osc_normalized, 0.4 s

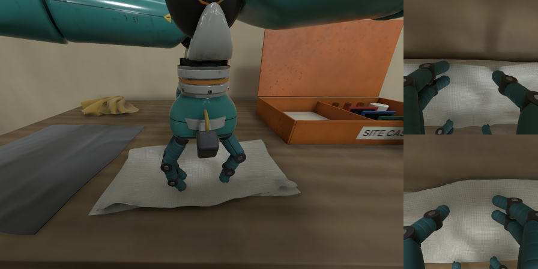R 375 -2 37, 4 0 -100, -9 100 0, 59, tips 0 -38 145, 12 37 147, -12 37 146. L 508 12 38, -6 -1 -100, 10 -99 0, 58, tips 0 38 146, 12 -37 146, -12 -37 147. Base. Head 0 28. Camera 196 0 215, 88 0 -47, 0 -100 0

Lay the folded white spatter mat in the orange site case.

[0.005, 0.009, -0.082, 0.000, 0.000, 0.000, 0.07, 0.000, 0.000, 0.000, 0.000, 0.000, 0.000, 0.000, 0.000, 0.000, -0.009, -0.003, -0.084, 0.000, 0.000, 0.000, 0.06, 0.000, 0.000, 0.000, 0.000, -0.007, 0.005, 0.000, 0.000, 0.000, 0.000, 0.000, 0.000, 0.000, 0.000]
